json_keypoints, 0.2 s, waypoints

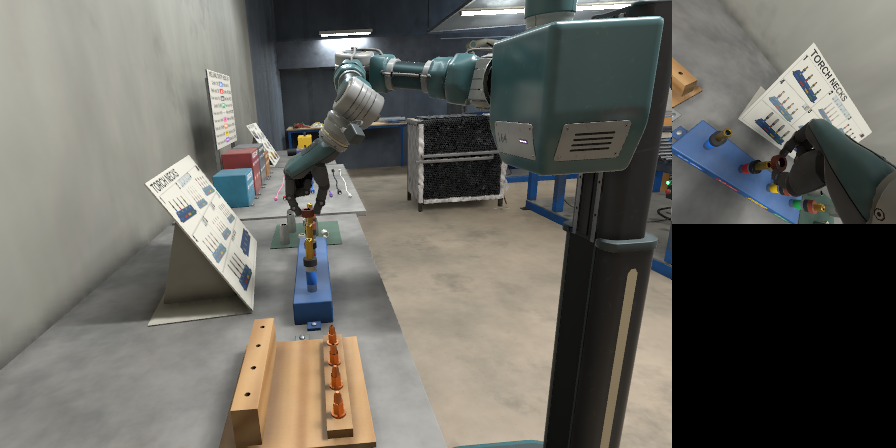R 468 -78 980, 0 -21 -98, 100 1 0, 9, tips 15 30 125, 15 65 126, 7 44 67, -10 40 61, -21 41 55. Base. Camera 444 707 1180, -4 -96 -29, -100 5 -5
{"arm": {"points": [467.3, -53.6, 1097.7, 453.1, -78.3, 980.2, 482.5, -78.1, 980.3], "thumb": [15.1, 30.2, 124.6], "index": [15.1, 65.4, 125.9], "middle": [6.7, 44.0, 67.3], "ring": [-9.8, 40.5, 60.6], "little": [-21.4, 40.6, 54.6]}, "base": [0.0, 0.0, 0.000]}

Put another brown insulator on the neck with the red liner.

{"arm": {"points": [467.0, -55.1, 1095.3, 457.9, -79.3, 977.7, 477.9, -79.1, 977.8], "thumb": [15.3, 36.9, 123.1], "index": [15.9, 58.8, 124.1], "middle": [6.6, 43.9, 68.1], "ring": [-10.0, 40.2, 60.7], "little": [-21.0, 40.1, 55.0]}, "base": [0.0, -0.1, 0.000]}
